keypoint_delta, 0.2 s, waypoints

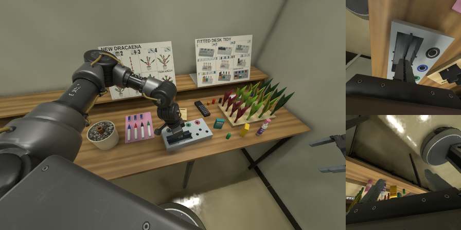R 610 496 224, -39 91 16, -37 0 -93, 110. L 34 556 371, 25 96 9, -32 0 95, 3. Base. Head 22 47. Camera 628, 0 73 68, 100 0 0

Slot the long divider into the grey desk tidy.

R500500500 L500505500502499496499499504 B500500500 E500500
